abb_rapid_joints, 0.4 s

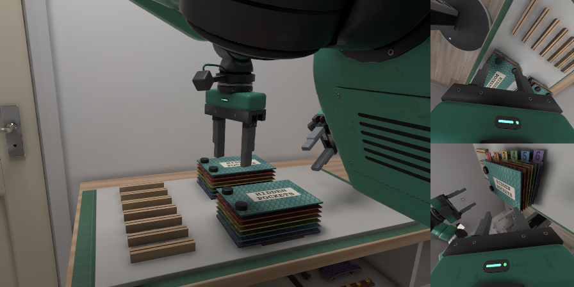R joints 42 47 -56 109 -64 70 31, 450 -95 1002, -35 80 -49, -1 -52 -85, 50. L joints 116 34 -124 133 93 -63 -155, 396 133 1040, 1 0 -100, 92 39 1, 60. Torso joints 722. Base. Camera -116 355 1211, 91 -33 -26, -34 -94 2
T_ROB_R: MoveAbsJ [42.4,47.3,-55.7,108.6,-63.7,70.0,31.1], vmax, fine, tool0;
T_ROB_R: g_MoveTo 50.5;
T_ROB_L: MoveAbsJ [115.6,34.4,-123.7,133.5,92.7,-62.6,-154.9], vmax, fine, tool0;
T_ROB_L: g_MoveTo 60.1;
Set_torso [722.0];
Set_base [0.0,0.0,0.0];

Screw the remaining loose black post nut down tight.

Stop;
